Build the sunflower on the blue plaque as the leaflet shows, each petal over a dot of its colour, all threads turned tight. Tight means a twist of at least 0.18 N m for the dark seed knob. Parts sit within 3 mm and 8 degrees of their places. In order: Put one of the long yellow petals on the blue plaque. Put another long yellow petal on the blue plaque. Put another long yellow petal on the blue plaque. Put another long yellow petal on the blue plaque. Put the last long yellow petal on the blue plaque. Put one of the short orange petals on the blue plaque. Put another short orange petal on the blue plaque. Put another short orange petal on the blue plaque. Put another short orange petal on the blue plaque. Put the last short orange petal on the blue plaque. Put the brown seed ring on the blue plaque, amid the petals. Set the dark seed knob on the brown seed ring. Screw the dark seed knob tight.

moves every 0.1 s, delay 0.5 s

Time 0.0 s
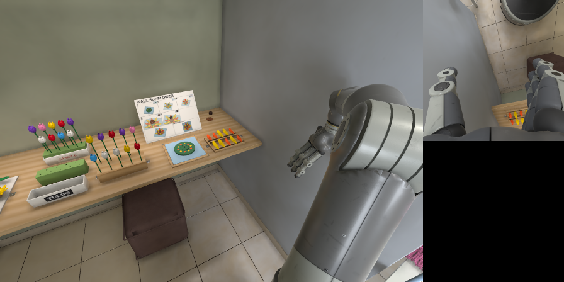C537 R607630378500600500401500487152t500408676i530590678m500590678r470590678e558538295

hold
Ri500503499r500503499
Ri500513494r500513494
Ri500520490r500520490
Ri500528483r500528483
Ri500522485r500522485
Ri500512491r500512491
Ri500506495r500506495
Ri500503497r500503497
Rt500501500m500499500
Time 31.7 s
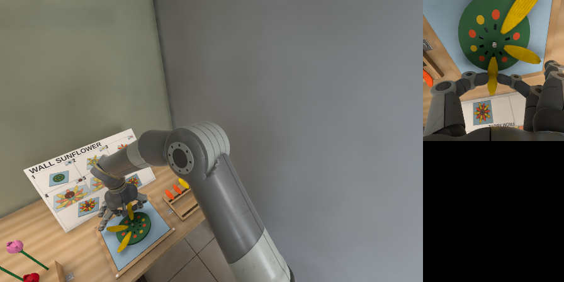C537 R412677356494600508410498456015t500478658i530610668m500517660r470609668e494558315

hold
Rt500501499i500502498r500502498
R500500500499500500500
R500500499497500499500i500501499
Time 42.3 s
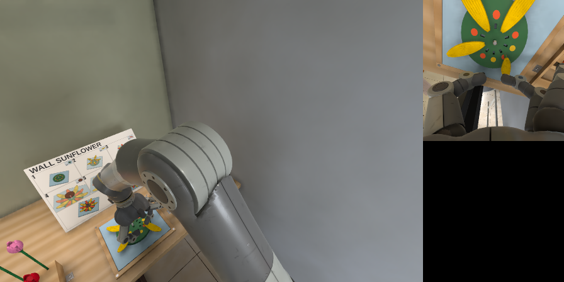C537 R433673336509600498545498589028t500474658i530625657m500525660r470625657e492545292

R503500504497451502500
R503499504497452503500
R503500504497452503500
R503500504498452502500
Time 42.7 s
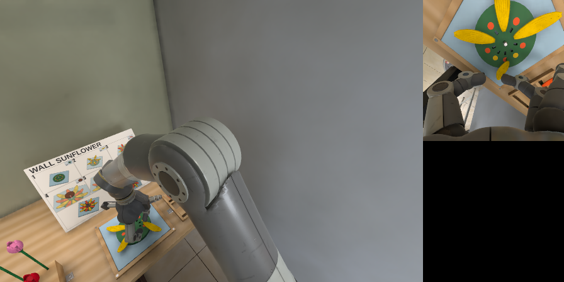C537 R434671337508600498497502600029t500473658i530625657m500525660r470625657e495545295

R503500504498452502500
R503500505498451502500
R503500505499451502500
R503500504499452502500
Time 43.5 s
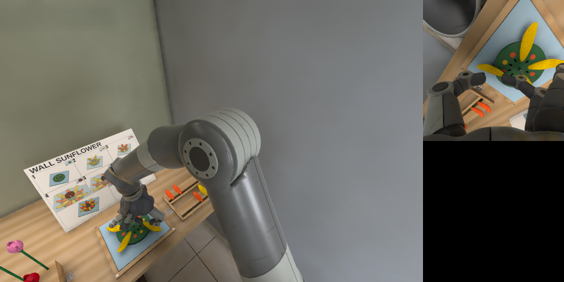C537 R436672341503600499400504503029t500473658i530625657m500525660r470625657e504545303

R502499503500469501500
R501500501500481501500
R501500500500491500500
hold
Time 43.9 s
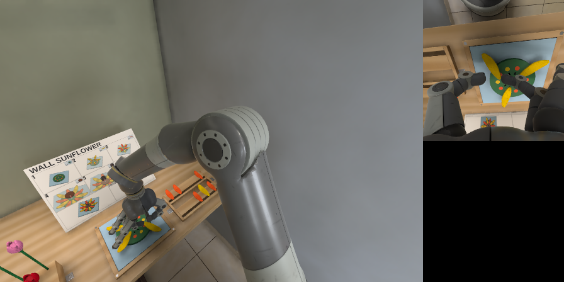C537 R437672342502600500424501435029t500473658i530625657m500525660r470625657e509545307

hold
hold
hold
R500501500
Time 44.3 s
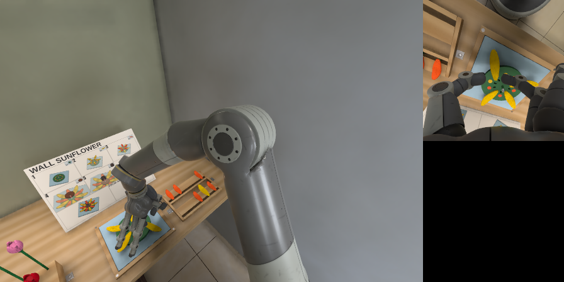C537 R438671344500600500464500407029t500473658i530625657m500525660r470625657e512546310

hold
R500500500
hold
hold
R500500500500507501500t500499500m500501500
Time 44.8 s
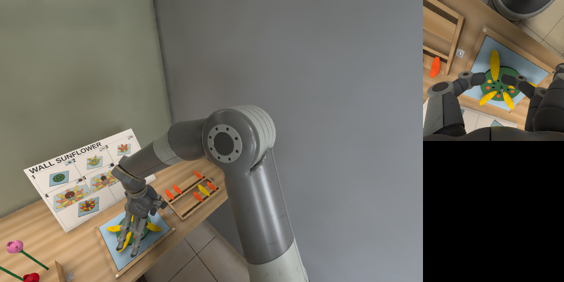C537 R438671344500600500466500406029t500473658i530625657m500525660r470625657e512546310

R501500500500516503500
R501500500499528505500
R501499500498539506500
R501500499497546507500
R501500499496549508500
R502500499494550508500
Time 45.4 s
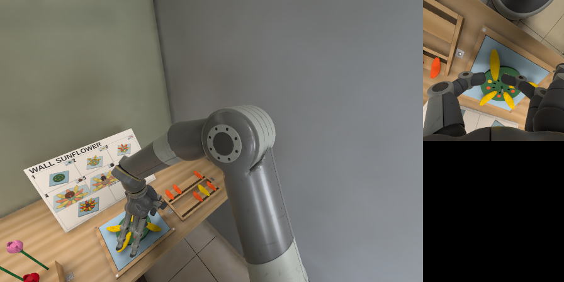C537 R438672344500600500465500406029t500473658i530625657m500525660r470625657e512546310

R502499500493549508500
R501500500492549509500
R501500499490548509500
R501500499488548509500
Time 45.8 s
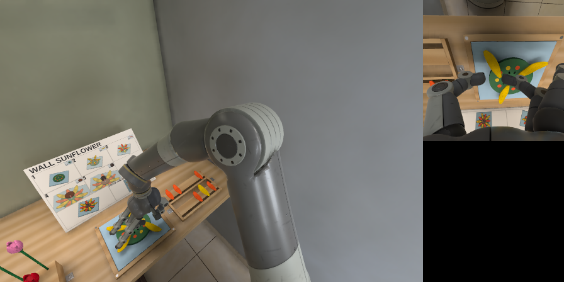C537 R438672344491600500419493442031t500472657i530625657m500526660r470625657e514543305

R501501500487548509500
R501503500485547509500
R501506499484545509500
R502512500485541508500
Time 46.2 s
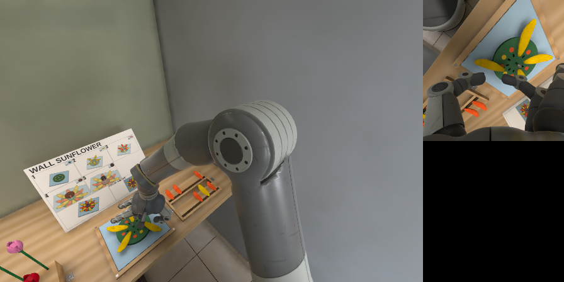C537 R438672343479598502403479515031t500472657i530625657m500526660r470625657e515540300

R501518500486534507500
R500519499491522505500
R500517500496511502500
R501512499498504501500
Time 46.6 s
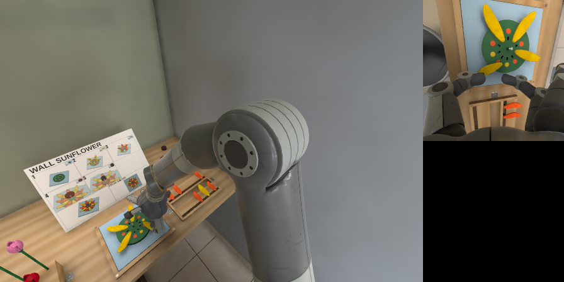C537 R438672343467594502444478580031t500472657i530625657m500526660r470625657e517538297

R500507500
R500504500
hold
R500501500
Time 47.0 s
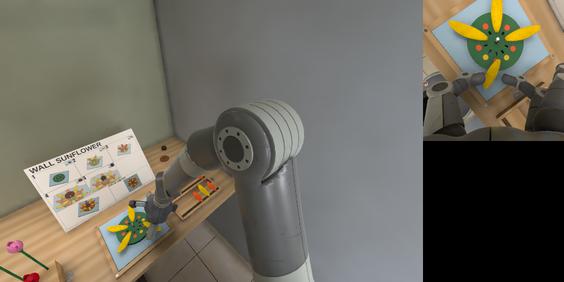C537 R438679343459591503492493599031t500472657i530625657m500526660r470625657e517540301

hold
hold
hold
Rt500505501m500495500
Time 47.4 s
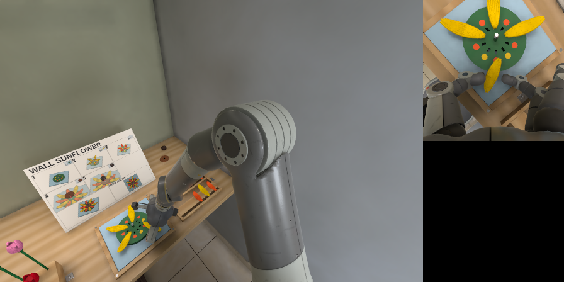C537 R438683343458591503496495600031t500472657i530625657m500526660r470625657e516542305

R500501500
Rt500505500m500495500
Rt500504500m500495500
Rm500496500
Rt500503500
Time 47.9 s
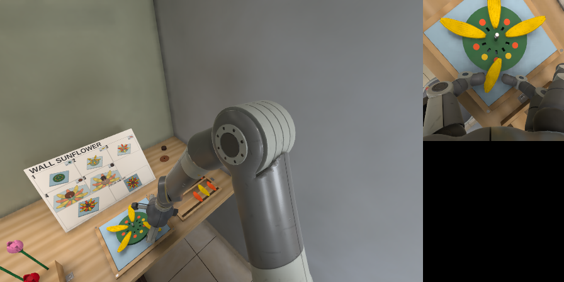C537 R439683343458591503496495600031t500472658i530625657m500526660r470625657e516542305

Rt500501498i500499501m500495497r500499501
Rt500506495i500494505m500487493r500496504
Rt500510493i500493506m500481489r500492507
Rt500510494i500492506m500483491r500491507
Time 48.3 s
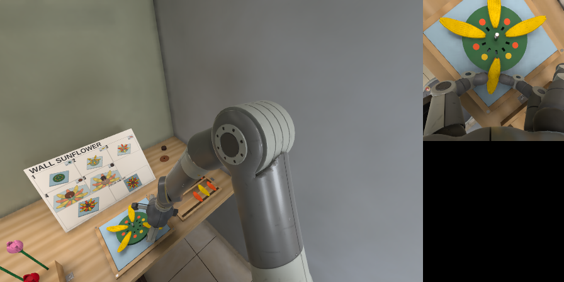C537 R438683343458591503496495600020t500477658i530625657m500520660r470625657e516542305

Rt500510495i500492506m500484492r500492507
Rt500509496i500492506m500488494r500492506
R500498500t500507497i500492505m500491496r500492505
R500494500t500505497i500492505m500494498r500492505
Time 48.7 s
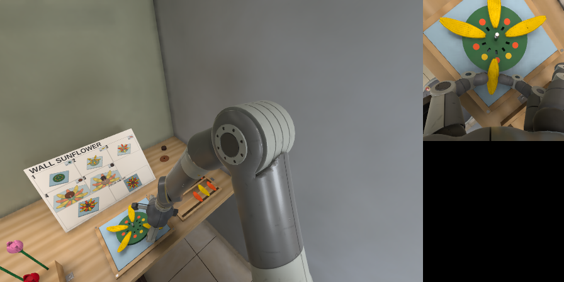C537 R438683343458591503496495600018t500477658i530622660m500518660r470623659e516542305

R500486500t500504498i500492505m500497499r500493504
R500478500t500502498i500492505m500498499r500493504
R499476499499501498500t500501499i500493504m500499500
R498478498498504496500i500499500m500499500r500498500
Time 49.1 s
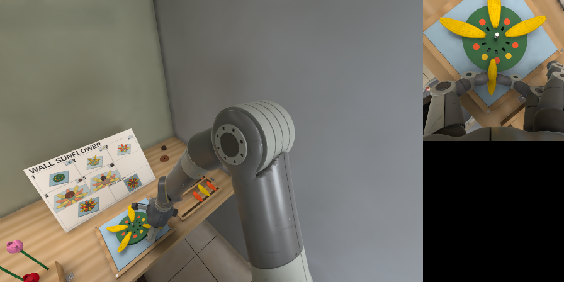C537 R438683343458591503496495600013t500478658i530612667m500515659r470612667e516542305

R496485496497507492500i500505497m500500499r500504497
R495492495495511489500t500499500i500510494m500500499r500509495
R493497494494513486500i500511493r500511494
R493500493494515484500t500501500i500509494r500509494
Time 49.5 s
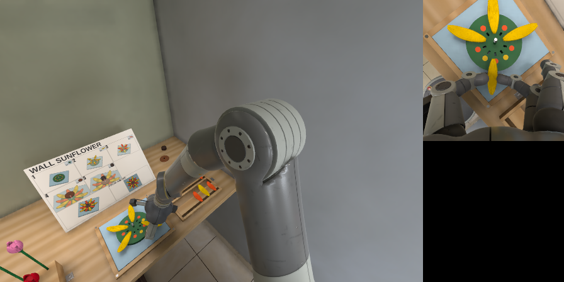C537 R438676343459591503496495600014t500479658i530602673m500516660r470603673e517540301

R493500493496517483500t500503499i500504498m500497499r500503498
R492500492497517482500i500496503m500495498r500497502
R492502492498516483500i500492505r500492505
R494507494499513485500
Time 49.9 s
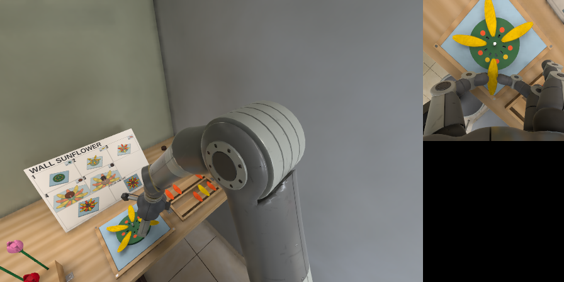C537 R437671341471596502509501600015t500478657i530607670m500517659r470608669e513538292

R496511496499510489500i500494503m500495498r500494504
R497514497500506494500i500495503r500495503
R499514499500502497500i500497502m500496499r500497501
R500509499t500502499i500500501r500499500
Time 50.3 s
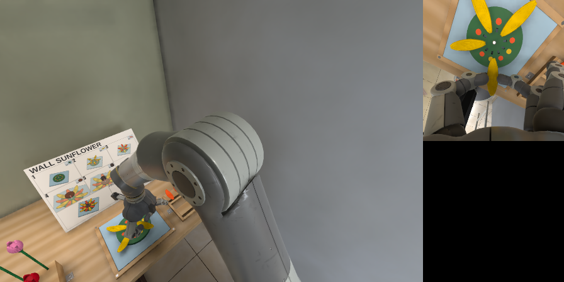C537 R434670338496600499534502594015t500478658i530611668m500517660r470611667e501541290

R500505500i500503498r500503498
R500503499i500504497m500497498r500505497
R500503499i500505496m500497499r500506496
Rt500501500i500507496m500498499r500507496
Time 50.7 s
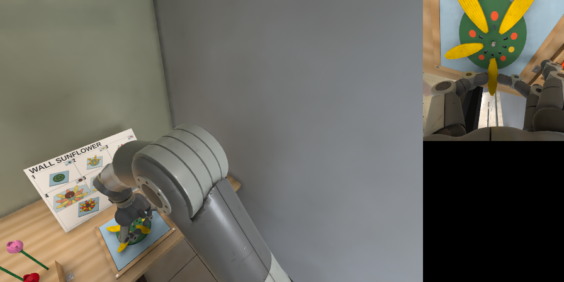C537 R433675336510600498546497589015t500478658i530603672m500517660r470603672e490546291

Ri500508495r500508495
Ri500507495r500507496
Ri500506496r500506496
Ri500505497r500504497
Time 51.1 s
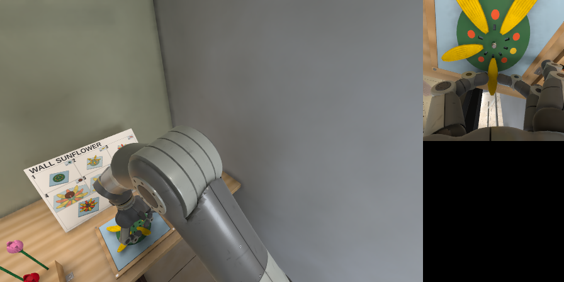C537 R433678336510599498546497589015t500478658i530605671m500517660r470605671e488548292

Ri500503498r500503497
R500500501500501501500i500502498
R500500501501501504500i500503497r500502498
R500501501502501505500
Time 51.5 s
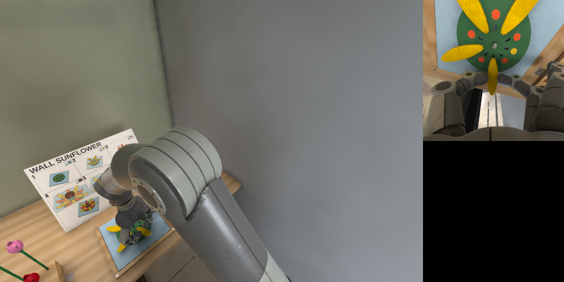C537 R433678336510599498546497589016t500478658i530614665m500517660r470615665e488548292

R500500500501501504500
R500501500
R500502501
R500503500
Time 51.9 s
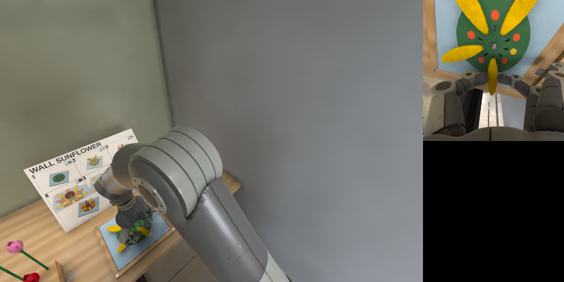C537 R433678336509600498547497588016t500478658i530617664m500517660r470618662e489548292

R500502500
R500502500
R500502500
R500503500
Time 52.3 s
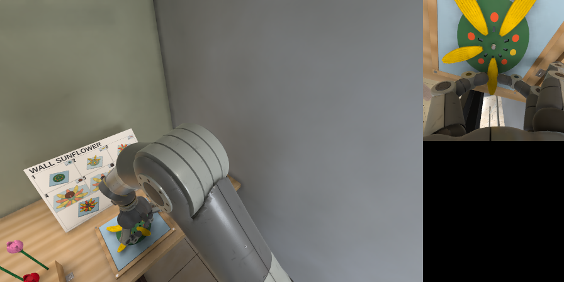C537 R433679336504600499548499588016t500478659i530617664m500517660r470619661e491546292

R501503500
R501502500
R500502500
hold
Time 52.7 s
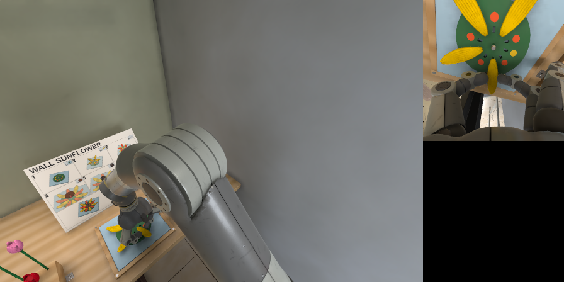C537 R432680336504600499548499588016t500478659i530617664m500517660r470619661e490547292

hold
hold
Rt500501499i500505496
Ri500502499m500499500
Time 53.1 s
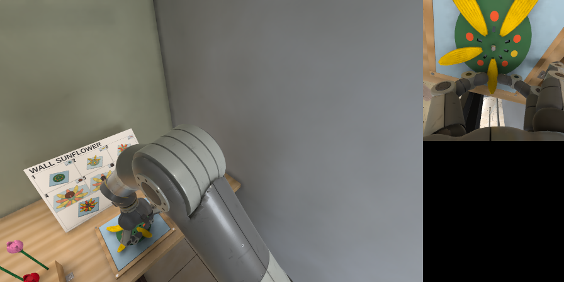C537 R433681336504600499548499588016t500478659i530617664m500517660r470619661e490547292

Rt500499500i500499500m500501500
Rt500498500i500498502m500502500
Rt500496500i500497502m500504500
Rt500493500i500501499m500508500r500502499
Rt500495500i500505496r500504497
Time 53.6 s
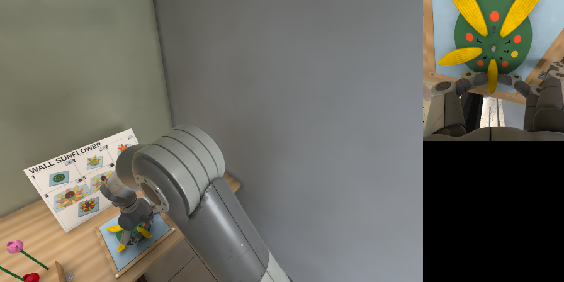C537 R432681336504600499548499588016t500478658i530619662m500517660r470619661e489547292

Ri500507494
Ri500506495r500503498
hold
Ri500502498r500501499
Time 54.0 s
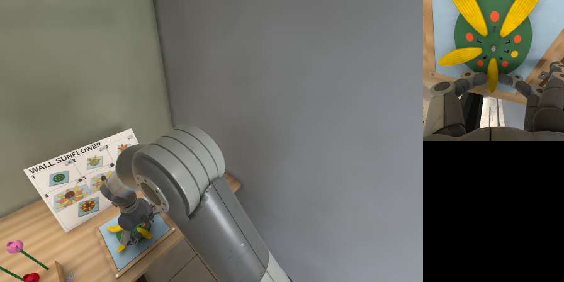C537 R432681336504600499548499588020t500476658i530617664m500519660r470619661e489547292

Rt500501500i500501499
Ri500501499r500502498
R500496500
R501491500
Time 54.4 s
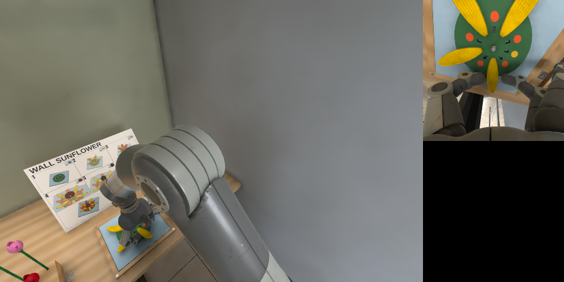C537 R432681336504600499548499588031t500471658i530623659m500526661r470625657e489547292

R501485501500499500500
R502480502500497500500
R508482508499489500500
R516488515499478500500
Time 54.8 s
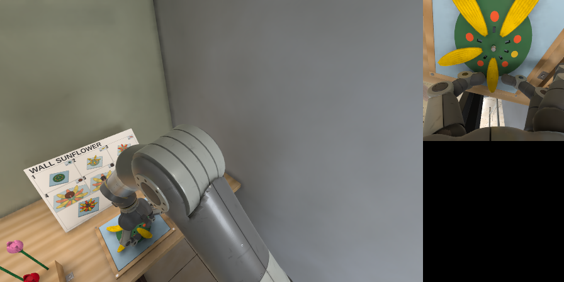C537 R432681336504600499548499588031t500472658i530624657m500526661r470622659e489547292

R523495521499468501500
R527498524498462501500
R530500526498460501500
R530501527498460501500
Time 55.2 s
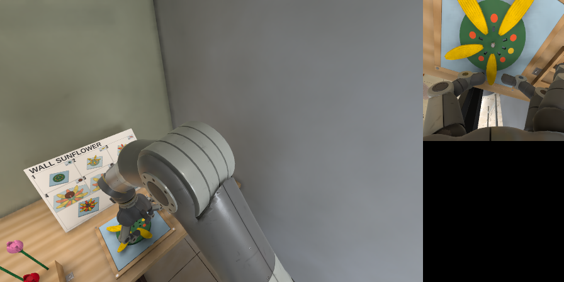C537 R433674337504600500544499590030t500472658i530624657m500526661r470622659e493545291

R529500527499460501500
R529500527499459501500
R529500526499459501500
R529500527499459501500
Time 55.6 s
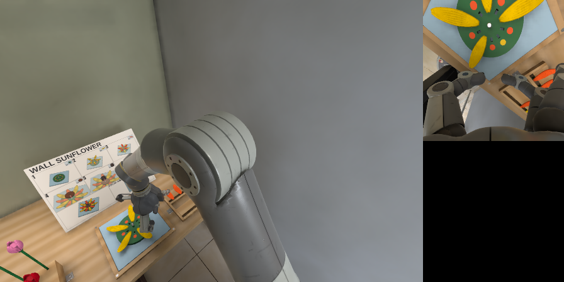C537 R444672347503600499494501600030t500472658i530624657m500526661r470622659e500543295

R529500527499459501500
R530500527499459502500
R530500527500459502500
R530500526500459501500
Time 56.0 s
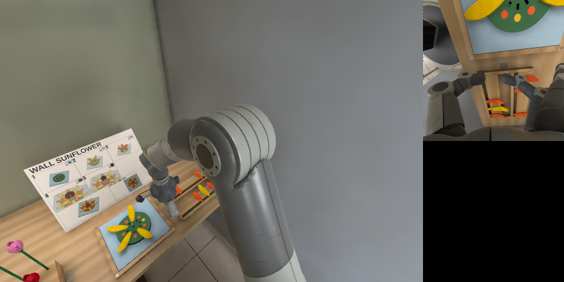C537 R457672359502600499437502578030t500472658i530624657m500526661r470622659e508543301

R529502527500459501500
R530505528500458502500
R530510527501459502500
R527515524501462501500
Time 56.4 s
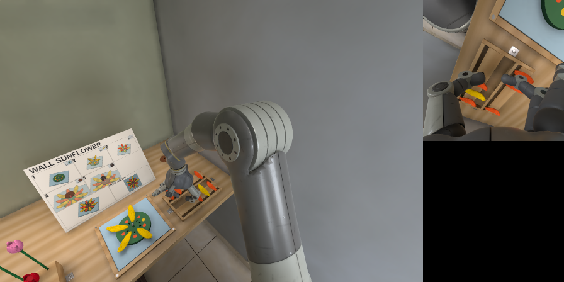C537 R470672371500600498403501525030t500472658i530624657m500526661r470622659e516544308

R520518518501471501500
R512518511501484501500
R505514505500493500500
R501509501
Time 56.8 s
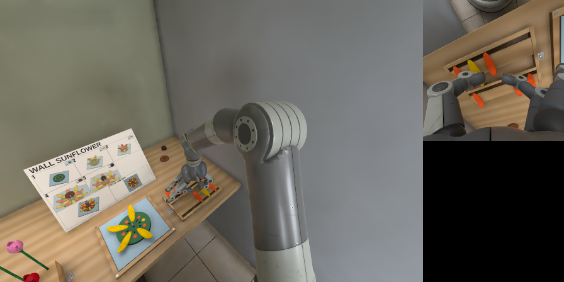C537 R483674383499600498408498462030t500472658i530624657m500526661r470622659e525546315

R500505500
R500503500
R500502500
hold
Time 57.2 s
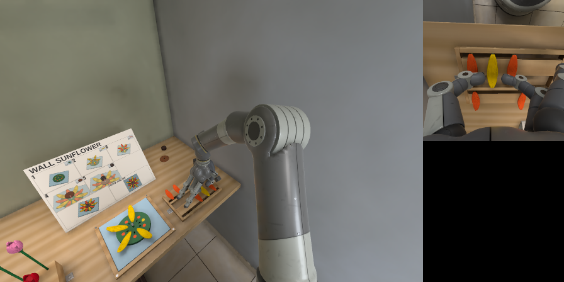C537 R490681389498600498427497431030t500472658i530624657m500526661r470622659e532552323

hold
hold
R500503499t500505500m500494500r500502498
R500506498
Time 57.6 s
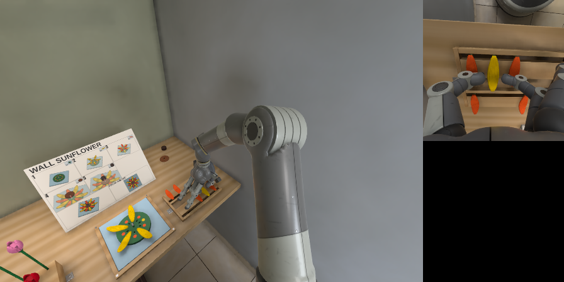C537 R490684390498600498428497431030t500472658i530624657m500526661r470622659e532553325

R499505498
R499503498t500503500m500496499r500503497
R500503499
Rt500498500m500499499
R500498500t500500499i500498502m500495498r500502498
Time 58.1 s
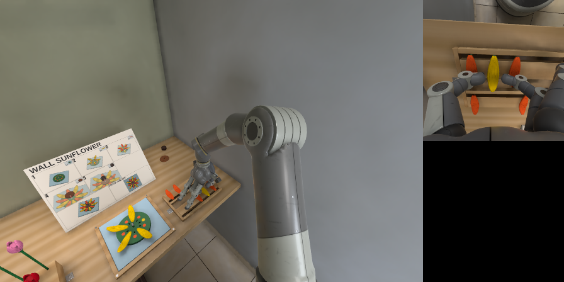C537 R490684390498600498428497431029t500473658i530624657m500525661r470622659e532553325

R500492500i500495504r500501499
R500482499t500502499i500494505m500494498r500500499
R498475498500501500500t500504498i500494505m500494498r500499500
R489474493501508500500t500505498i500494505m500494498
